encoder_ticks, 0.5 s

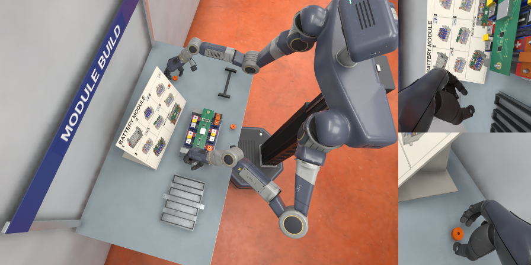R joints 21 31 -8 57 26 -57 -37, 608 -288 37, 0 0 -100, 96 28 0, 42, tips 15 18 125, 24 75 125, 6 75 125, -10 40 66, -22 39 60. L joints 74 67 -110 113 20 -47 6, 502 257 182, 43 42 -80, -70 71 0, 13, tips 16 -27 125, 15 -66 125, 6 -43 74, -10 -40 66, -21 -39 60. Torso joints 730. Base. Camera 510 481 1244, -4 -33 -94, -100 -3 5
2289,2406,1952,2697,2341,1399,1628,42,15,18,125,24,75,125,6,75,125,-10,40,66,-22,39,60,2887,2805,801,3329,2274,1516,2115,13,16,-27,125,15,-66,125,6,-43,74,-10,-40,66,-21,-39,60,730,0,0,2048

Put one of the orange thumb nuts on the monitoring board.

2286,2405,1953,2659,2351,1436,1609,42,15,18,125,24,76,125,6,75,125,-10,40,65,-21,39,60,2887,2805,801,3329,2274,1516,2115,13,15,-27,125,15,-66,125,6,-43,74,-10,-40,66,-21,-39,60,730,0,0,2048
